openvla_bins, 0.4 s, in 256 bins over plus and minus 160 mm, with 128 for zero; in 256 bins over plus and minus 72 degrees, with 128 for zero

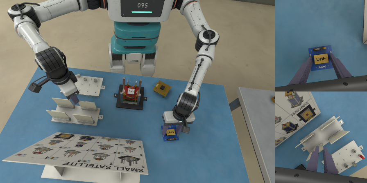R -287 35 664, -8 51 86, -65 -68 34, 16. L 170 206 751, -7 64 76, -99 4 -12, 62. Base. Camera 1603, 8 -51 -86

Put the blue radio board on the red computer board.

128 128 128 128 128 128 31 128 128 128 128 128 128 44 128 128 128
